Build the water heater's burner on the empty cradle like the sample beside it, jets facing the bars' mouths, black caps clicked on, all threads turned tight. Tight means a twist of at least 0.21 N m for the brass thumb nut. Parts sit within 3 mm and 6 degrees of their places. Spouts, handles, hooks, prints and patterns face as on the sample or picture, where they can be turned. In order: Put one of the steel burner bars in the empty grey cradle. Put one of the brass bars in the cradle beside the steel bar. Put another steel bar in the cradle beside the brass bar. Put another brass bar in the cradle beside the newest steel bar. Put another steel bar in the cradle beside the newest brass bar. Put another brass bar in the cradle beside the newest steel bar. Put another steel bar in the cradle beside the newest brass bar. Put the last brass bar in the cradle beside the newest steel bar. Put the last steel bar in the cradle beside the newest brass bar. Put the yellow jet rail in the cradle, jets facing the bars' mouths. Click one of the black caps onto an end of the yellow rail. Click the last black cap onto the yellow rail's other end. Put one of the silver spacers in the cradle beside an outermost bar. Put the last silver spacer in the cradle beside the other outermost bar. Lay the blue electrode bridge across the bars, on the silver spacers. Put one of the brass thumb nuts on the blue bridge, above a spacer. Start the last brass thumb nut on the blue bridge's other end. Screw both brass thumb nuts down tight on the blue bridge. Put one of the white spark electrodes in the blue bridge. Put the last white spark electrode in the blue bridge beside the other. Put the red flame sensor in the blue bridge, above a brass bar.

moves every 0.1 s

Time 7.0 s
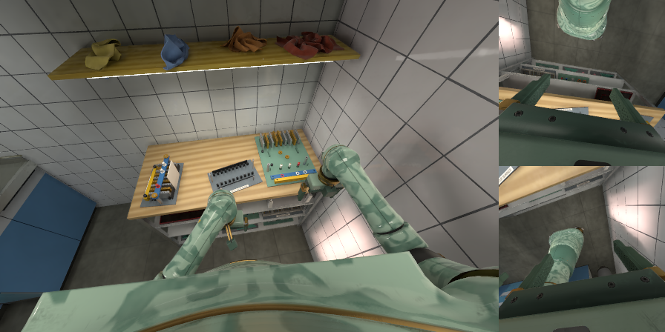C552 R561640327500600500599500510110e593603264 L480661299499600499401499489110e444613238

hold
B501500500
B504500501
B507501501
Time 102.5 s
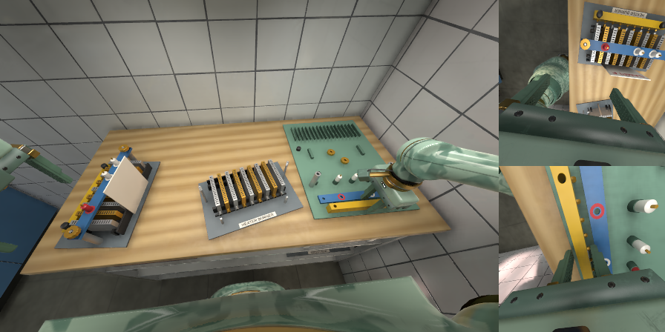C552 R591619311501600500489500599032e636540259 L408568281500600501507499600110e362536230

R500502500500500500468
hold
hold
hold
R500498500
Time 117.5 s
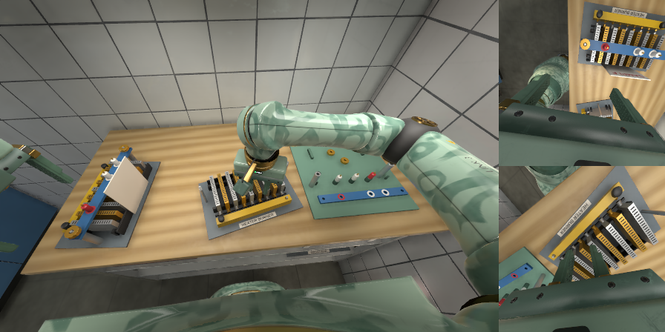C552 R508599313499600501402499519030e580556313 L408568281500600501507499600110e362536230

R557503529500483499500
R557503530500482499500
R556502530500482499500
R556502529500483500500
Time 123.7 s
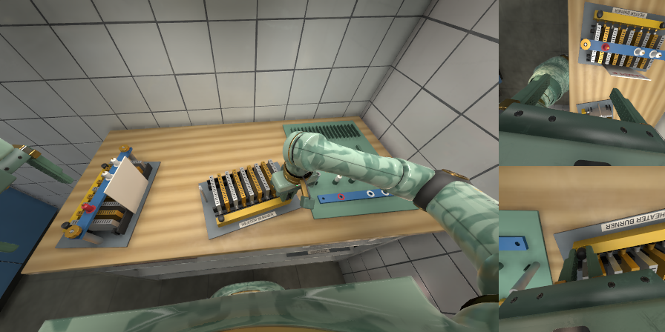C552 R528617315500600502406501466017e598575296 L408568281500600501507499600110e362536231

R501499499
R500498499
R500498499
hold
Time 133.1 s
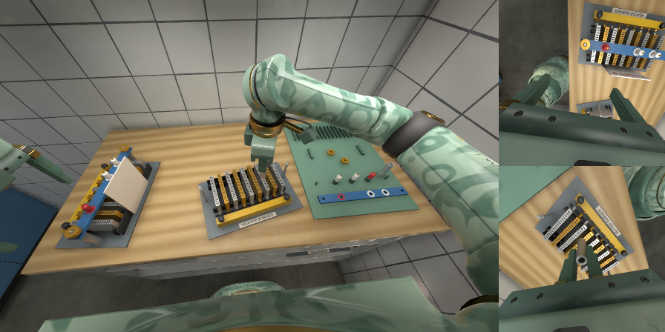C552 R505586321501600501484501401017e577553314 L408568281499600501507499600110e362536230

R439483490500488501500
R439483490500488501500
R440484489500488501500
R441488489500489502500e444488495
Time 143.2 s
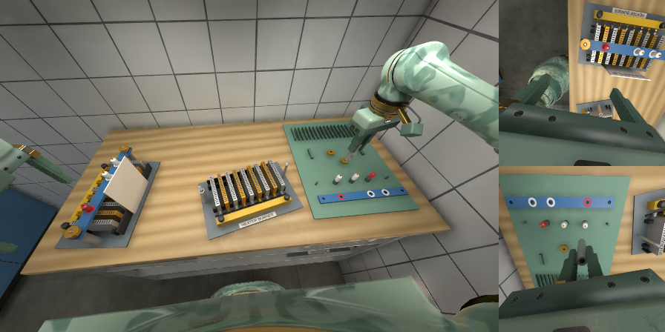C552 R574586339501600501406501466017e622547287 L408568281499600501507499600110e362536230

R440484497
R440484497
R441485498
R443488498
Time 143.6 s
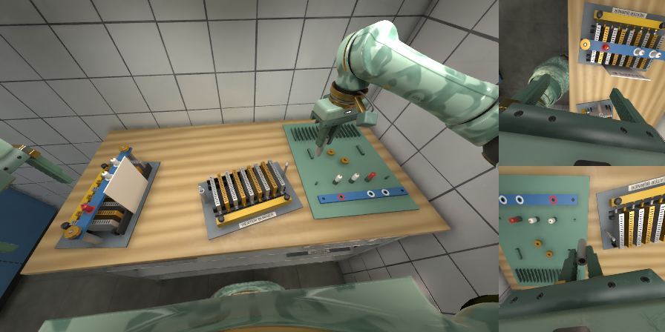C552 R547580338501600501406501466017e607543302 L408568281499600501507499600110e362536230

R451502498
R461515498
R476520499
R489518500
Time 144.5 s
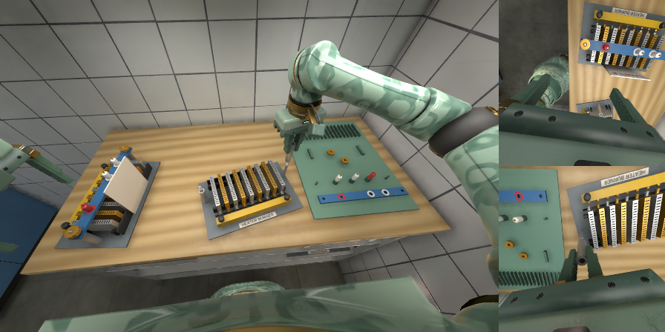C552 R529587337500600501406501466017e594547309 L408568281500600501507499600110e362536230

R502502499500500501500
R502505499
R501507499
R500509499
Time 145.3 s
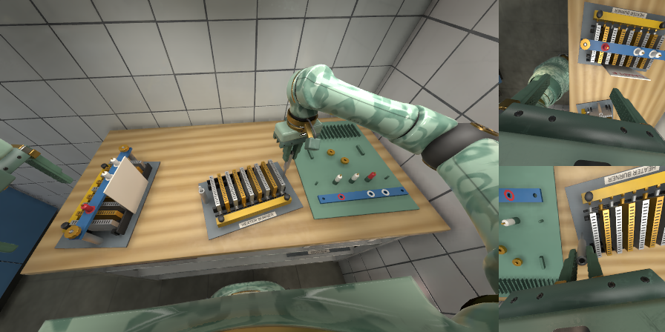C552 R530596337500600501406500466017e595555307 L408568281500600501507499600110e362536230

R500529499
R501527500
R501523500
R501518499
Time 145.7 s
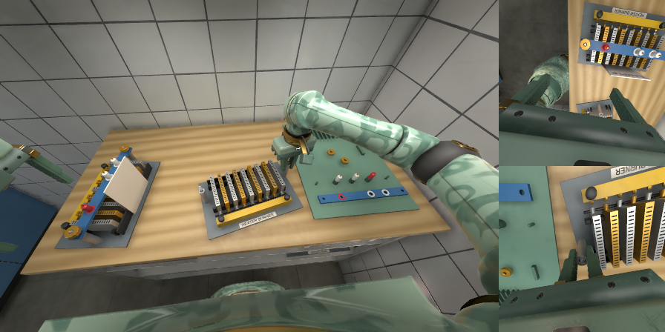C552 R530609337499600501406500466017e594563304 L408568281500600501507499600110e362536230

R501512499
R501508499
hold
hold
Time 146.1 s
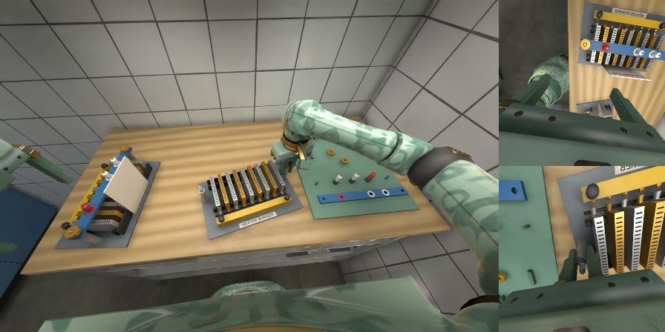C552 R530613337500600501406500466017e594566304 L408568281500600501507499600110e362536230

R501500499500500500510
R501500499500500500508
hold
hold
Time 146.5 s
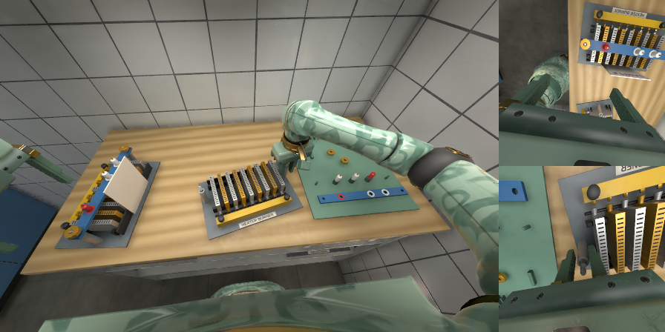C552 R530613337500600501406500466025e594566303 L408568281500600501507499600110e362536230

R500498500
R500491500
R500481500
R503467499
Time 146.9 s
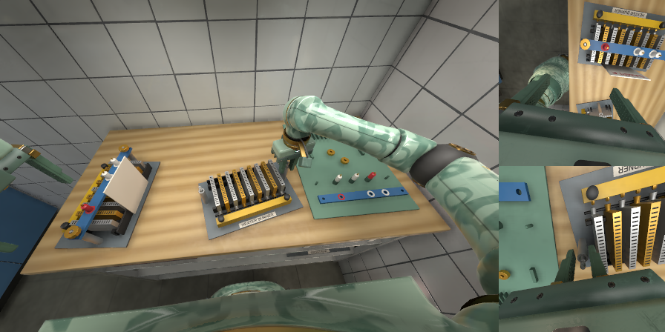C552 R530609337500600501406500466025e594563304 L408568281500600501507499600110e362536230

R509458497500502500515
R522463494500510500500
R535476491500518500500
R541493489499528500500
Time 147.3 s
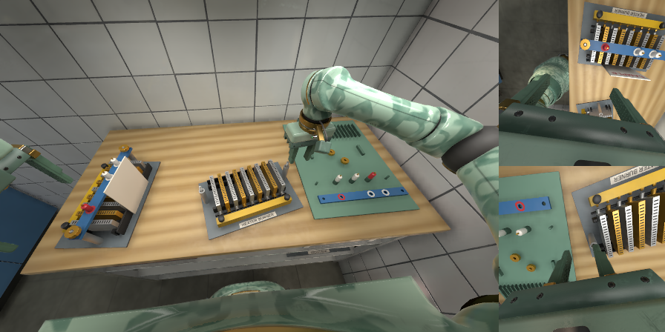C552 R539594335499600502402500480040e604552303 L408568281500600501507499600110e362536230

R542506488499536500500
R542512489499539500500
R541513489499539500500
R541514489499539499500
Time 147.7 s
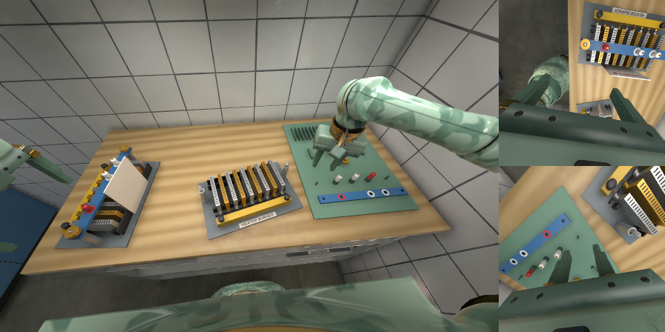C552 R557599330499600501407499536040e618549291 L408568281500600501507499600110e362536230

R542513489500538499500
R542513488500538500500
R541512488500539500500
R541513489499539500500
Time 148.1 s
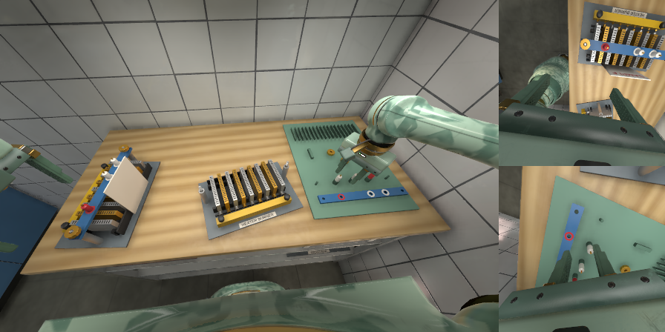C552 R575604326500600501442499582040e629546276 L408568281500600501507499600110e362536230

R541514490499537500500
R540520490500530499500
R536526490500522499500
R523525493500512500500
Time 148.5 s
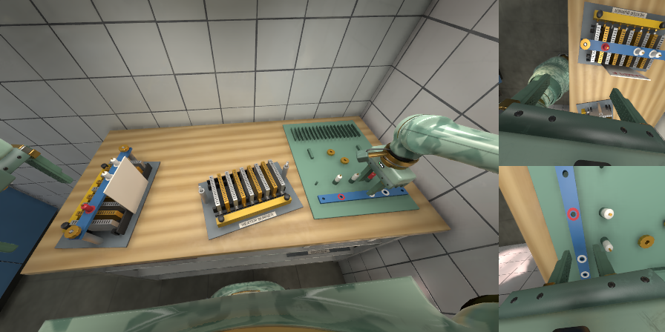C552 R591612322500600501482499598040e634543264 L408568281500600501507499600110e362536230

R510520497
R502511499
hold
hold
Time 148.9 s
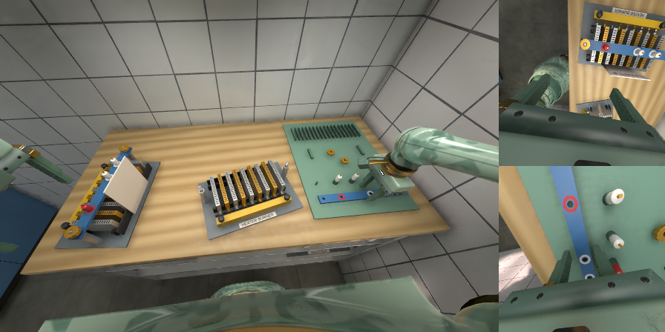C552 R595619321500600501488499599040e635544263 L408568281500600501507499600110e362536230

R500499500
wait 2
R500506500
R500512501500500499500
R500511500
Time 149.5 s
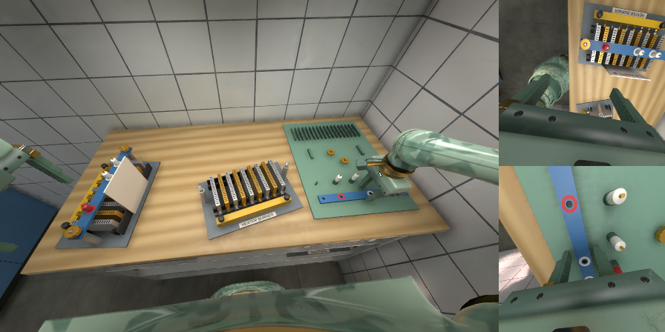C552 R595622321501600501488499599040e634545264 L408568281500600501507499600110e362536230

R500508500
R500504500
R500502500500500500460
hold
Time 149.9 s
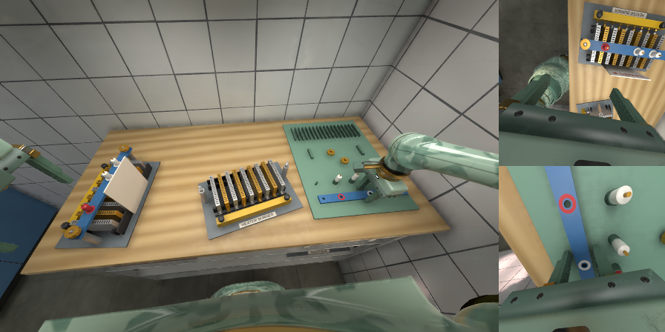C552 R595624321501600501488500599027e634546265 L408568281500600501507499600110e362536230

hold
hold
R500498500
R499492500
R496482500
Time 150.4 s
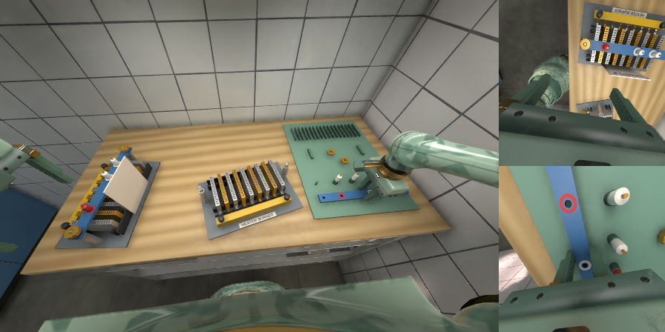C552 R595622321501600501488499599027e634545265 L408568281500600501507499600110e362536230

R488468500500498500500
R479460500500495500500
R468465502500484500500
R460476502500472500500
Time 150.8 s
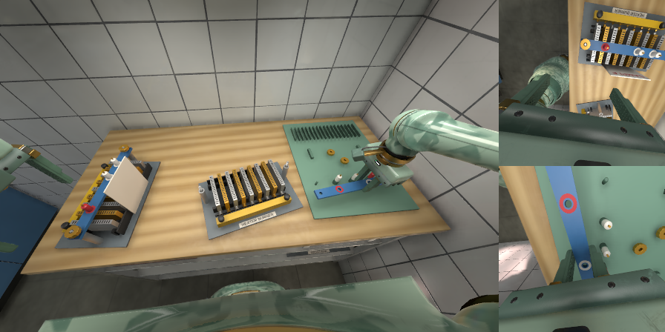C552 R584607322501600501471499596027e633544267 L408568281499600501507499600110e362536230

R461484502500465500500
R464488502500462501500
R466490502499462501500
R467490502499462500500
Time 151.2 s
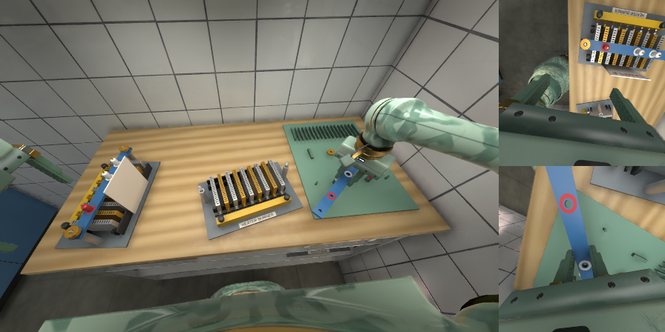C552 R568602323501600501424500565027e627548278 L408568281499600501507499600110e362536230

R466490502500462500500
R466490501500462501500
R467490501500462501500
R467490501500462500500
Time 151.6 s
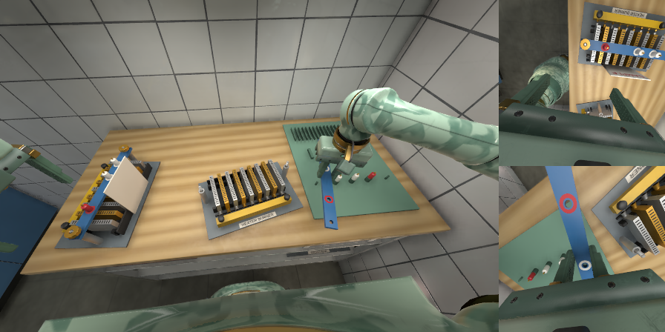C552 R553598323500600501401500511027e619551289 L408568281499600501507499600110e362536230

R467490502500462500500
R467490502500463501500
R467491501500463501500
R467492501500462500500
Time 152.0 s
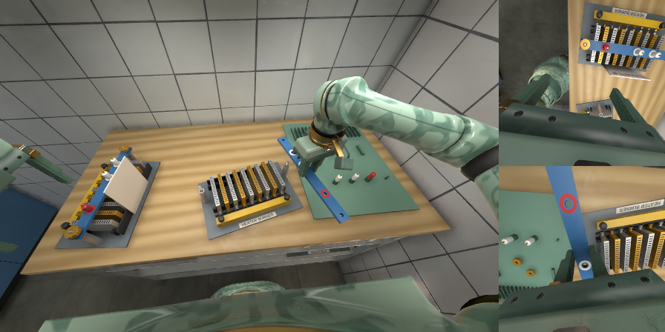C552 R539595324500600501411501455027e608553300 L408568281499600501507499600110e362536230

R467493502501462500500
R467493502500462501500
R467493501500462501500
R467493501500462500500
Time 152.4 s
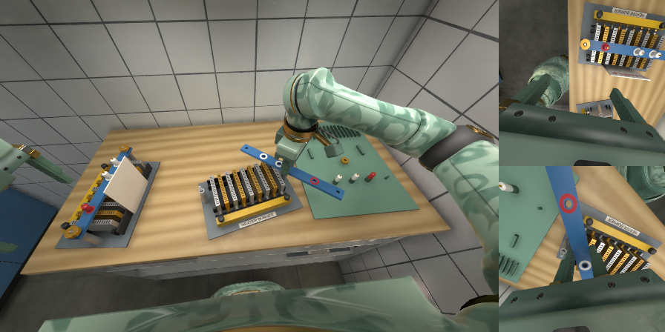C552 R524592324500600501451501413027e594555307 L408568281499600501507499600110e362536230

R467493502501462500500
R467493502500462501500
R467493501500462501500e468501510
R467495501500463500500
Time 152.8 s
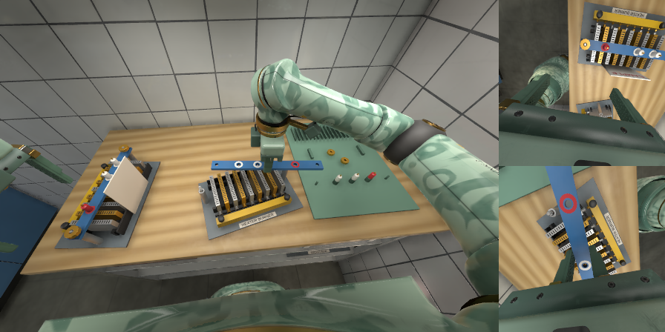C552 R511589325500600500500500400027e579556313 L408568281499600501507499600110e362536230

R465505502501471500500
R465516502501479501500
R476520501500489501500
R489518500
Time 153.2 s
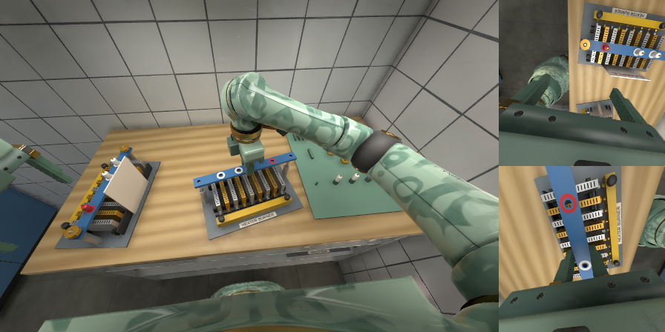C552 R497596326500600500533500406027e565563313 L408568281500600501507499600110e362536230

R497510499
hold
hold
hold
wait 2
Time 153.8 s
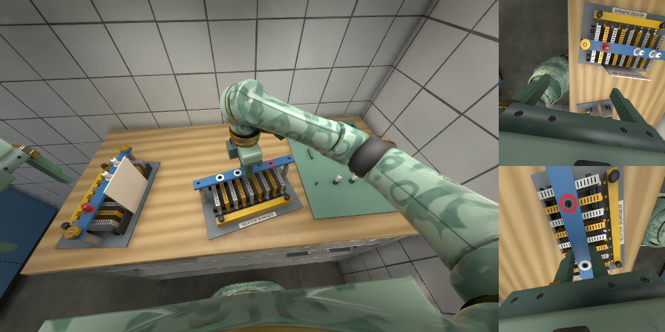C552 R497598326500600501533501406027e564566312 L408568281500600501507499600110e362536230

hold
R501499500
hold
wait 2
R500502499
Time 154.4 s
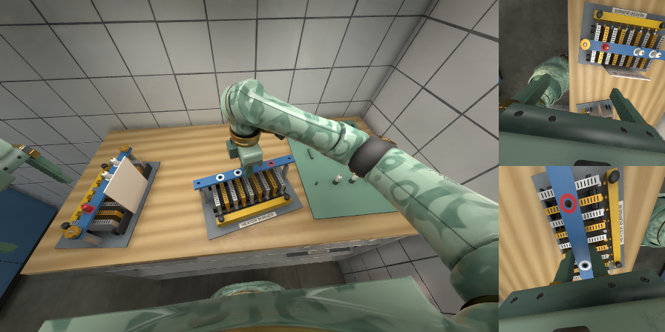C552 R497598326500600501533501406027e564566312 L408568281500600501507499600110e362536230

R500505499501499500500
R499507499
R500507499
R500507499
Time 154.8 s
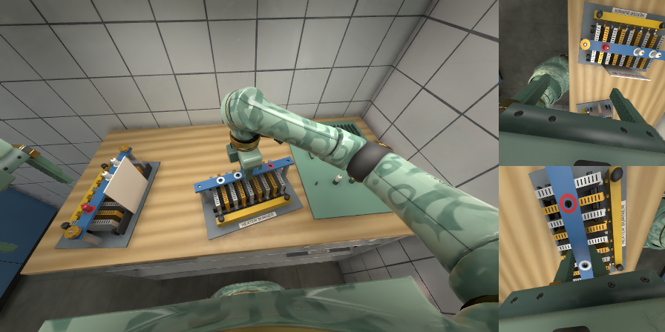C552 R497601325500600501534501406027e564569310 L408568281500600501507499600110e362536230

R500508499
R500509499
R500508500
R500506500
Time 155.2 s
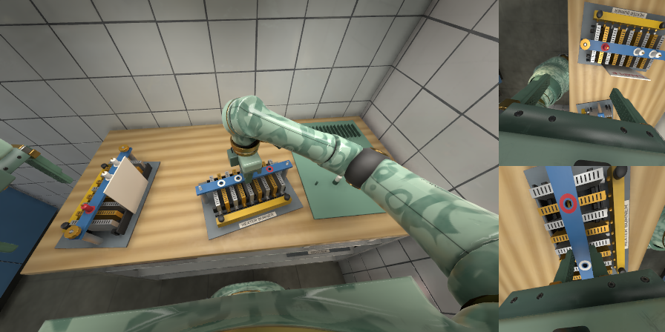C552 R497605326500600501534501406027e564572309 L408568281500600501507499600110e362536230

R500504500
hold
hold
hold
R501501499500500500510
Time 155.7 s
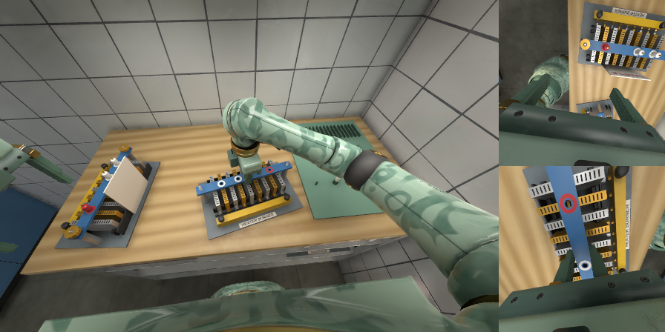C552 R497606326499600501533501406027e564573308 L408568281500600501507499600110e362536230

R501501499500500500508
hold
hold
R500498500
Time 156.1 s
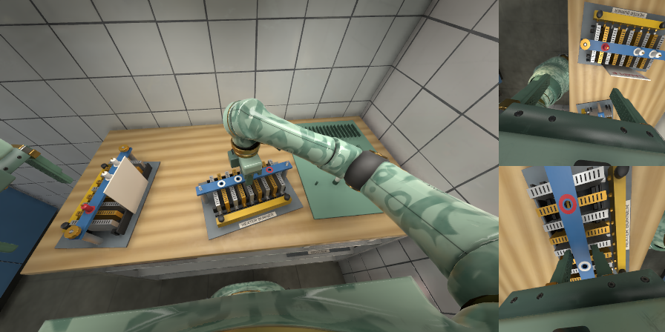C552 R497606325499600501533501406035e564573308 L408568281500600501507499600110e362536230

R500491500
R502483500e501487506
R512474503500501500500e510479509
R524470507500503500507e522474509
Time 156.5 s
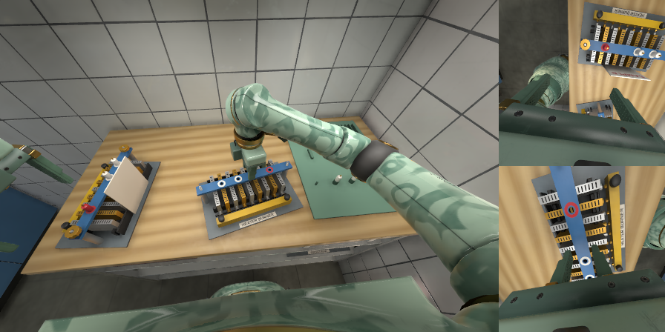C552 R500598327499600502532502405035e566568311 L408569281500600501507499600110e362536230

R540479513500509500500e535481503
R552493517499517500500
R558502519499524500500
R560505519500527500500
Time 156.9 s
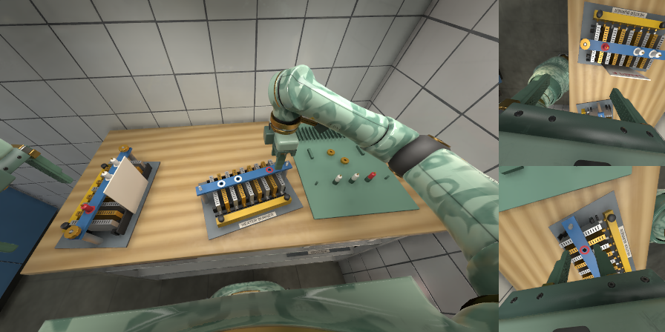C552 R519594333499600501510501401042e584563309 L408568281500600501507499600110e362536230

R560507519500528499500
R560510519500528499500e538503478
R560513519500528499500e533506477
R559515518500527500500
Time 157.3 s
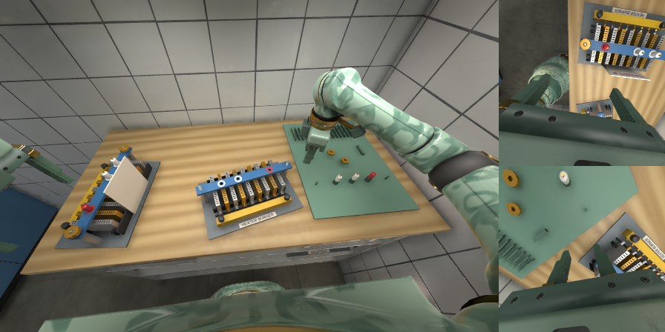C552 R549599343500600501463501407042e602564300 L408568281500600501507499600110e362536230

R558516519500527500500
R558516519500527499500
R558516519500527499500
R558517518500526499500
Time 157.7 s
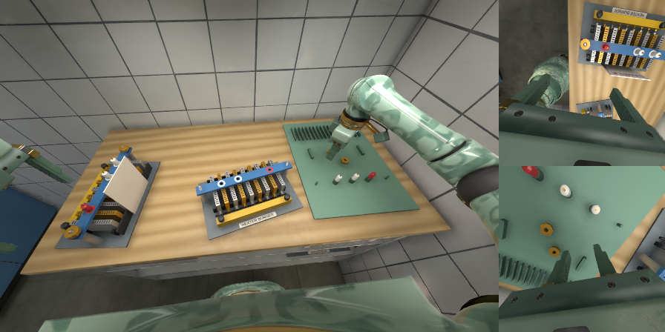C552 R571606350500600500433500426042e612564291 L408568281500600501507499600110e362536230

R553519516501521499500
R544521514501514500500
R528520509
R513516505500501499500
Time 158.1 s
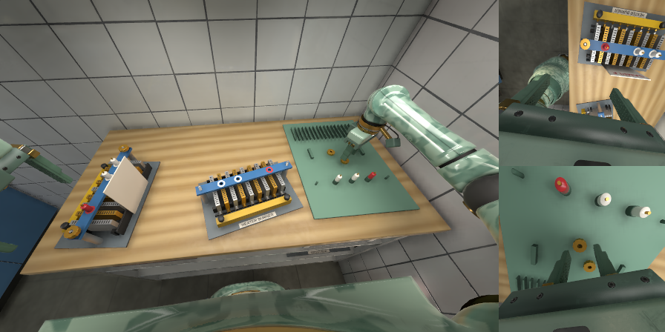C552 R591615357500600500418500443042e614566288 L408568281500600501507499600110e362536230

R503509502
R500503500
R500500500501500500500
hold
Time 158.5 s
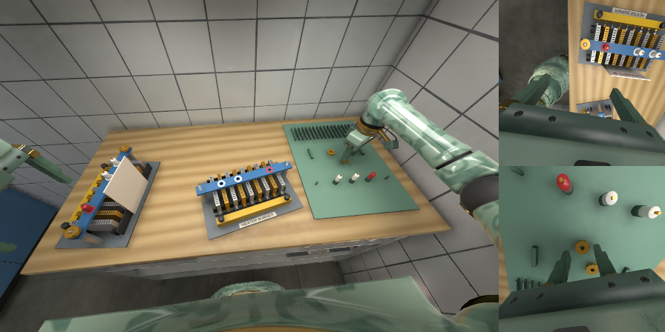C552 R591617357501600501418501443042e613567288 L408568281500600501507499600110e362536230

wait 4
R499499500
hold
hold
hold
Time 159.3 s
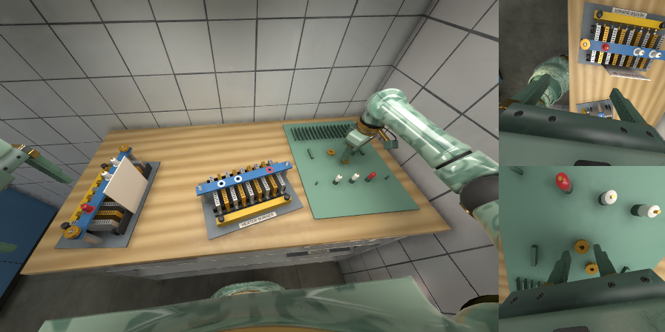C552 R591617357501600501418501443042e613567288 L408568281500600501507499600110e362536230

R500507499
R500513498
R500515499
R501513499
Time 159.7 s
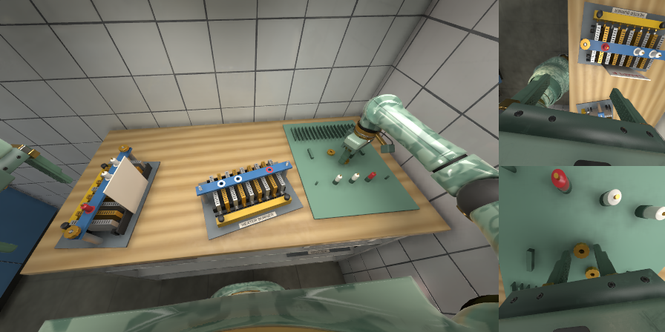C552 R591621357501600501418501443042e613569287 L408568281500600501507499600110e362536230

R500508499
R500503500500500500460
R500501500500500500460
R500500500500500500471
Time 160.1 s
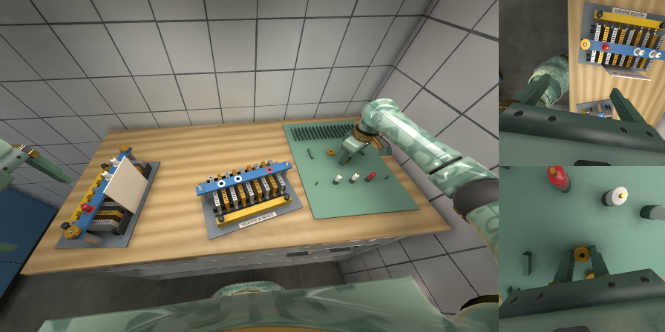C552 R591624357501600501418501443029e612570287 L408568281500600501507499600110e362536230

hold
R500498499
R499491499
R495482498
R481474494
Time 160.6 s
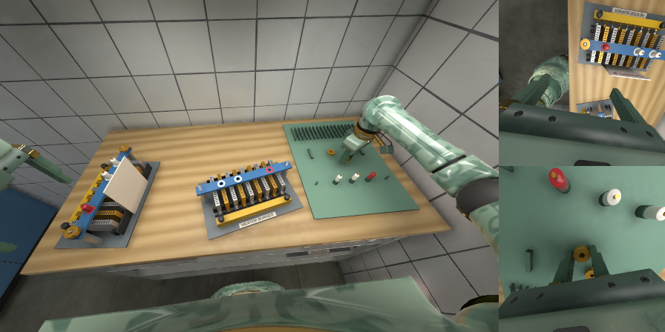C552 R590620356501600501418501443029e613569287 L408568281500600501507499600110e362536230

R466469489
R453470484
R444473481
R441475480
